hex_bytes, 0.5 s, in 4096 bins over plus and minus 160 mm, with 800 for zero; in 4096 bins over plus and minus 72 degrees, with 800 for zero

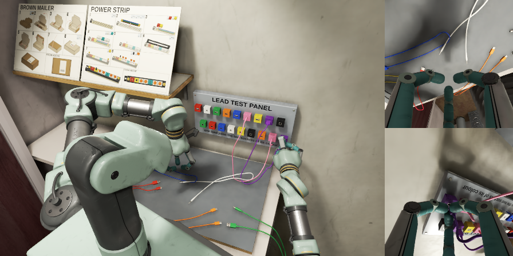R 316 624 791, 19 2 98, -98 -10 19, 5, tips 0 -10 133, 10 4 133, -10 5 133. L -87 657 714, -1 100 0, 94 0 -35, 20, tips 0 18 133, 15 -9 132, -16 -9 132. Base. Camera 799, -3 56 83, 100 6 0

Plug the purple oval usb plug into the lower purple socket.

7FB7F783C801807809FC48008008007F38007F3800800800800800800800800800DCD800800800800800800800800800800800800
